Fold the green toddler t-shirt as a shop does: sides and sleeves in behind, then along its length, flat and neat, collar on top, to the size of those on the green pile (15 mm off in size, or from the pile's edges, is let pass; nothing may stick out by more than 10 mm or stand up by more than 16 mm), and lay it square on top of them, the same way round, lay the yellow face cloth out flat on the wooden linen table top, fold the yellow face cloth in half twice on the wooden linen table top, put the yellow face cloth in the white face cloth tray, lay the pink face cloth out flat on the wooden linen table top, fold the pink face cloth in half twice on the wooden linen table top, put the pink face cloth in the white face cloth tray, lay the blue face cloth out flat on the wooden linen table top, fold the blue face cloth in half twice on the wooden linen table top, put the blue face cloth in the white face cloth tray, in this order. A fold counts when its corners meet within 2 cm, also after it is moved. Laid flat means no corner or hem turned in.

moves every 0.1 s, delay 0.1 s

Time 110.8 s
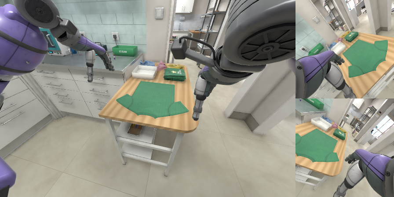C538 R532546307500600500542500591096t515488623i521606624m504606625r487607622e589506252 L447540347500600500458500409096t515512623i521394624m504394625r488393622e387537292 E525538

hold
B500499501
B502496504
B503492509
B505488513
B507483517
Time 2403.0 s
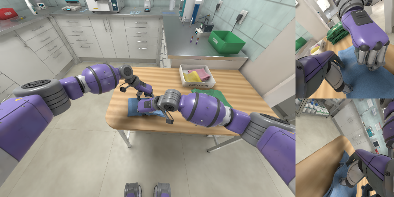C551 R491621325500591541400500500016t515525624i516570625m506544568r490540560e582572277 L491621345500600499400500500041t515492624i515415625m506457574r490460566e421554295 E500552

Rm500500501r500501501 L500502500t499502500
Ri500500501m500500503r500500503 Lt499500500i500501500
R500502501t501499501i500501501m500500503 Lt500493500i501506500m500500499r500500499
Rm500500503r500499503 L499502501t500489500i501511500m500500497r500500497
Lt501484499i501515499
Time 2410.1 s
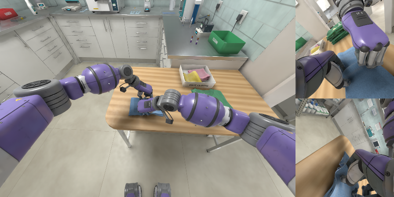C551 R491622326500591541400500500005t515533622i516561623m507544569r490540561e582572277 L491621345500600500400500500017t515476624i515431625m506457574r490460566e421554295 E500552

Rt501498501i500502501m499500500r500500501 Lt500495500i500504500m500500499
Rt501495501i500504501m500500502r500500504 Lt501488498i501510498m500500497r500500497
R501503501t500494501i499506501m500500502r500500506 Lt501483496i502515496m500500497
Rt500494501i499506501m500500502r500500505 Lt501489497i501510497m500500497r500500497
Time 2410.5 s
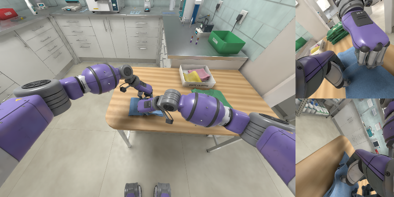C551 R491621326500591541400500500007t515531623i516563624m506544569r490540562e582572277 L491621345500600500400500500009t515470623i516436624m506457572r490460564e421554295 E500552

R501502500t501494501i499506501m500500502 Lt500496499i500503499m500500497r500500497
Rt501498501i500504501m500500505 Lt500498500i500502500m500500497r500500497
R500503500t501500501i500502501 Lm500500497r500500497
Rt502506499i501496499m500500502r500500499 Lm500500497r500499497
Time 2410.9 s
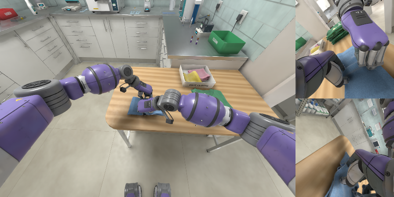C551 R491621326500591541400500500013t514527624i515567625m507543572r490540566e582572277 L491621345500600499400500500005t515467623i516438624m506457569r490460561e421554295 E500552

Rt502510498i501492498m500500497r500500497 L499502501t500498500i500501500m500500497
R500502500t502513497i501489497 Li500502500m500499498r500499499
Rt502512497i502489497m500500497r500500497 Lt500497500i500503500r500499499
R500502500t502511497i502489497m500500497r500500497 Lt501495499i501505499
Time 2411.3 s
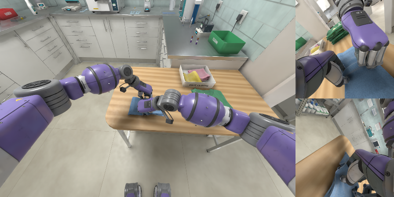C551 R491622326500591541400500500004t514534623i516562624m507543571r490540563e582572277 L491621345500600499400500500005t515467623i516438624m507456565r490459558e421555295 E500552

R500503500m500500497 Lt501490497i502510497
Rt501510497i501490497m500500497r500500497 Lt501489497i502511497m500499499r500499499
Ri501489497m500500497 L500502500t501490497i501510497
Rt502511497m500500497r500501497 Lt501490497i501511497m500499499
Rm500500497 Lt501488496i502512496m500500499
Rt502512496i502489496r500501498 Li502512496r500499499
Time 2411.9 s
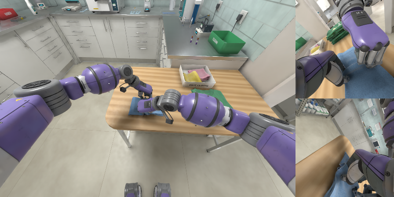C551 R491622326500591541400500500001t514536623i516560624m507544565r490541558e582572277 L491621345500600500400500500003t515465623i516440624m507455564r490457557e421554295 E500552

Ri502488496m500501498r500501499
Lt501488496
Rr499501499 Li502512496
Rr499501499
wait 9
R500500500 L500500500
R500497500 L500497500
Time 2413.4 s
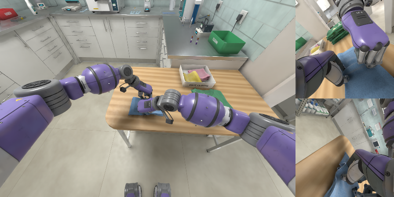C551 R491622326500591541400500500001t515536623i516560624m507545563r489543556e582572277 L491621345500600500400500500003t515465623i516440624m507455563r490456556e421554295 E500552

R500494500 L499495500
R500492500 L499493501
R500491499 L500491500501500499500
R500490499 L500490500
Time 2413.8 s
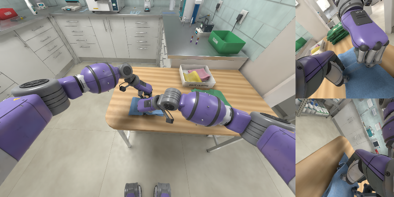C551 R491620325500591540400500500001t515536623i516559624m507544563r489543556e582571277 L491619345500600500400500500002t515465623i516440624m507455563r490456556e420554295 E500552

R499489499 L499490500
R499489499 L499489501
R499489498 L499489501
R499488497 L499489501
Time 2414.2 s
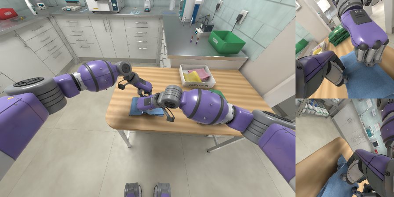C551 R491615325500591541400500501000t515537623i516559624m507544563r489543556e583569278 L491615345501600500400501501002t515465623i516441624m507455563r490456556e418551295 E500552

R498488497 L498488500
R497488498 L496488500t501488496
R494488497 L494488500
R492488497 L492488499
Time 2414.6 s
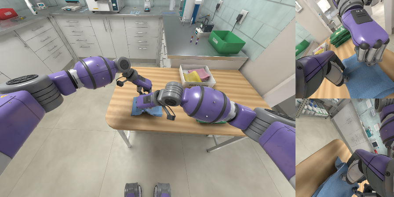C551 R490610325500591541400500501000t515537623i516559624m507544563r489543556e582568279 L490610345501600500400501501002t516464623i516441624m507455563r490456556e417550295 E500552

R490488497 L490488498
R489489497 L489488498
R488488496 L489488498i501512496e489490497
R487488496 L488489498
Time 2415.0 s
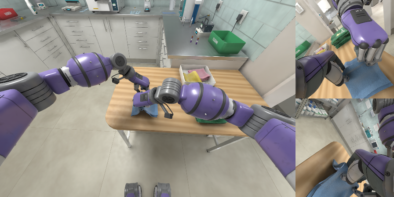C551 R487606324500591540400500501000t515537623i516559624m507544563r489543556e580567281 L486606344501600500400501501001t516464623i516441624m507455563r490456556e413548294 E500552

R487488496 L487489497
R487490496 L488490497t501488496
R488490496 L488489497
R488490496 L488490497
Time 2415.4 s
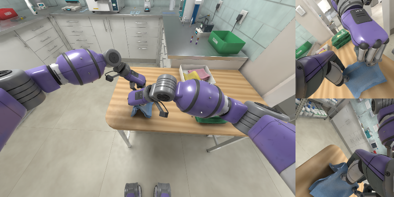C551 R481601322500591541400500501000t515537623i516559624m507544563r489543556e575567285 L481601343501600500400501501001t515464623i516441624m507455563r490456556e407544292 E500552

R488490496 L488490497
R488491496 L488491498
R488491496 L488491497
R488492496 L488492497
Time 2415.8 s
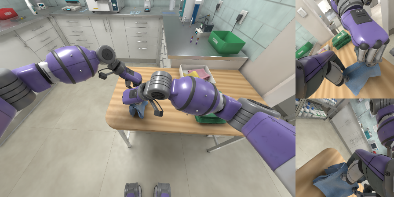C551 R477597321500591540400500501000t515537623i516559624m507544563r489543556e571566287 L477597341501600500400501501001t515464623i516441624m507455563r490456556e404543290 E500552

R488492496 L488492497
R489493496 L488493497
R490493496 L489494497
R490494496 L490494497
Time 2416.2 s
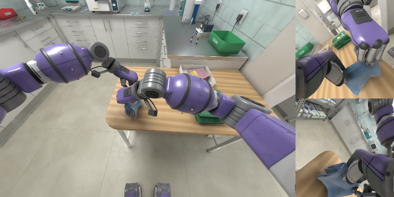C551 R472594320500591540400500501000t515537623i516559624m507544563r489543556e567566289 L472594340501600500400501501001t515464623i516441624m507455563r490456556e400541288 E500552

R490495496 L491494498
R491495497 L491495498
R492495497 L492496498
R493496497 L492497499
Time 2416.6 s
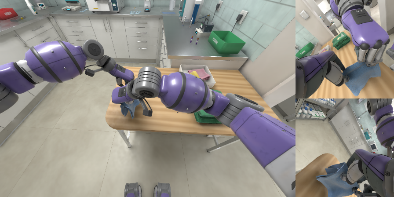C551 R468592318500591540400500501000t515537623i516559624m507544563r489543556e563566291 L468592339501600500400501500001t515464623i516441624m507455563r490456556e397540286 E500552

hold
R498500499 L498500500
hold
hold
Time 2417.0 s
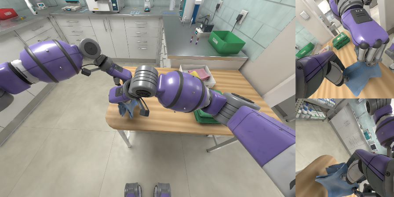C551 R466591318500591540400500501000t515537623i516559624m507544563r489543556e561565292 L466591338501600500400501501001t515464623i516441624m507455563r490456556e396540285 E500552

L500500501
hold
hold
hold
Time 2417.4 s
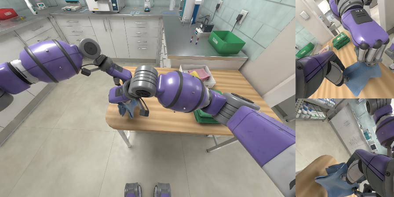C551 R466591318500591540400500501000t515537623i516559624m507544563r489543556e561565292 L466591338501600500400501501001t515464623i516441624m507455563r490456556e396540285 E500552

hold
hold
hold
hold
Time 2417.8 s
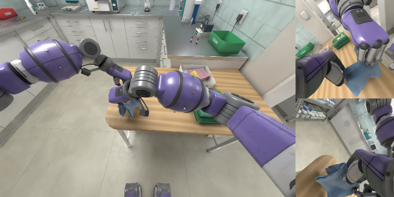C551 R466591318500591540400500501000t515537623i516559624m507544563r489543556e561565292 L466591338501600500400501501001t515464623i516441624m507455563r490456556e396540285 E500552

hold
hold
hold
hold
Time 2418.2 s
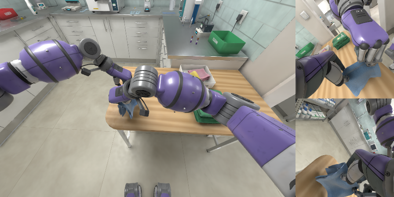C551 R466591318500591540400500501000t515537623i516559624m507544563r489543556e561565292 L466591338501600500400501501001t515464623i516441624m507455563r490456556e396540285 E500552

hold
hold
hold
hold
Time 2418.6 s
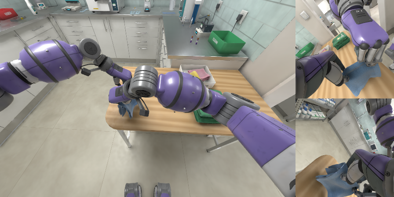C551 R466591318500591540400500501000t515537623i516559624m507544563r489543556e561565292 L466591338501600500400501501001t515464623i516441624m507455563r490456556e396540285 E500552

hold
hold
hold
R501499500500500502500 L501500501500500503500
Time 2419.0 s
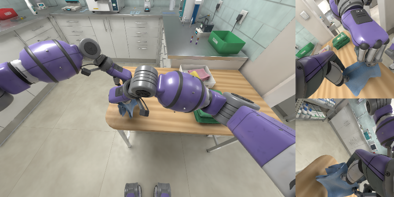C551 R466591318500591540400500501000t515537623i516559624m507544563r489543556e561565292 L466591338501600500400501501001t515464623i516441624m507455563r490456556e396540285 E500552

R502499500500500505500 L501499501500500506500
R503499500500500508500 L502498501500500509500e507488508
R502498500500500510500 L503498501500500510500
R502497500500500510500 L503498501501500511500
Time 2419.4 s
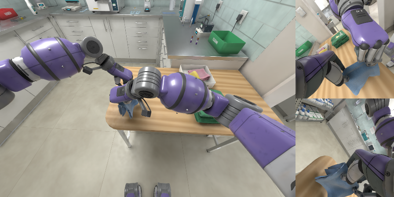C551 R466590318495591540400494501000t515537623i516559624m507544563r489543556e564567290 L466590338494600500400494501001t515464623i516442624m507455563r490456556e397538287 E500552

R502498499500500510500 L502498500500500511500
R502499500500500509500 L501497500500500510500
R501499500500500508500 L502498501500500508500t501488496
R501499500
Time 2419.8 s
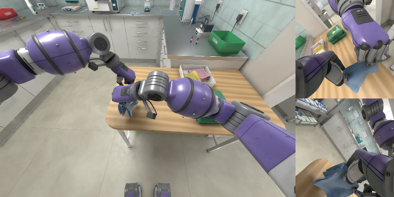C551 R467590318482590540402480501000t515538623i516559624m507544563r489543556e569570286 L467589338479598500402479501000t515464623i516442624m507455563r490456556e401534290 E500552

Lt501488496
hold
hold
hold
